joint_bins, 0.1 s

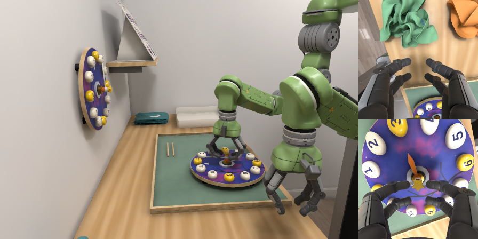R joints -26 0 53 60 120 147 -6, 489 -3 71, 0 0 -100, -88 47 0, 29, tips 19 -23 131, 18 22 131, -18 22 130, -18 -22 130. L joints 22 -26 84 59 111 158 -101, 431 339 123, 0 0 -100, 98 -18 0, 29, tips 19 23 147, 18 -23 146, -18 -23 146, -18 22 146. Torso joints 696. Base. Camera 697 784 463, -5 -96 -29, -100 6 -2

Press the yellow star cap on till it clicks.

128 127 131 126 126 131 126 58 128 128 128 128 128 128 128 128 128 128 128 128 128 128 128 128 128 128 128 59 128 128 128 128 128 128 128 128 128 128 128 128 128 128 128 128
